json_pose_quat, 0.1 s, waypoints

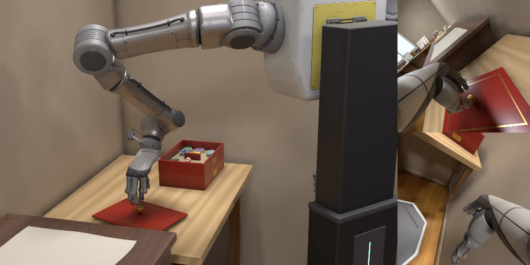R 224 -245 766, -12 -6 -99, 93 35 -13, 104, tips 9 -10 133, 25 112 135, 7 113 135, -11 113 131. L 307 453 867, -3 3 -100, 65 -75 -4, 22, tips 15 -32 134, 25 -70 135, 7 -70 135, -11 -43 71. Base. Camera -1106 1040 1519, 83 -47 -29, -50 -87 -2
{"right": {"position": [0.224, -0.245, 0.766], "rotation": [0.034, -0.567, -0.821, 0.059], "gripper": 0.104, "thumb": [0.009, -0.010, 0.133], "index": [0.025, 0.112, 0.135], "middle": [0.007, 0.113, 0.135], "ring": [-0.011, 0.113, 0.131]}, "left": {"position": [0.307, 0.453, 0.867], "rotation": [0.019, -0.937, -0.350, 0.009], "gripper": 0.022, "thumb": [0.015, -0.032, 0.134], "index": [0.025, -0.070, 0.135], "middle": [0.007, -0.070, 0.135], "ring": [-0.011, -0.043, 0.071]}, "base": [0.000, 0.000, 0.000]}

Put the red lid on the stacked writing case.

{"right": {"rotation": [0.035, -0.566, -0.822, 0.060]}, "left": {"gripper": 0.023}}
